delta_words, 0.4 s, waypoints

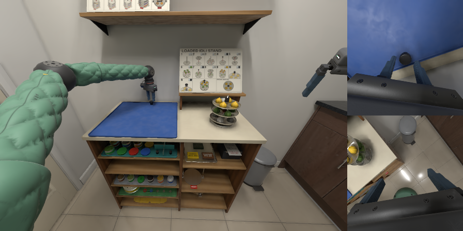R 469 116 322, 16 94 30, 88 0 -48, 110. L -182 346 879, 0 100 0, -79 0 61, 46. Base. Camera 397, 0 49 87, 100 0 0

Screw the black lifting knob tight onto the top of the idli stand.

R right 0 L left 1 down 22 B500500500
